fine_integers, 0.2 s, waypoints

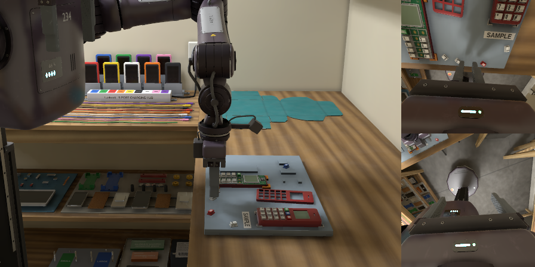R 230 -105 402, 0 0 -100, 0 -100 0, 110. L 431 102 55, 0 0 -100, 25 -97 0, 19. Base. Camera 697 -893 530, -27 91 -32, 96 29 0
22963,-10524,40191,31392,6,-2,11000,43074,10195,5503,-31122,-3936,-3,1858,0,0,0

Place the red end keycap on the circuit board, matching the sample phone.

22984,-10638,40085,31399,14,-13,11000,43961,5733,5425,-31154,4119,20,1858,-16,-65,-5
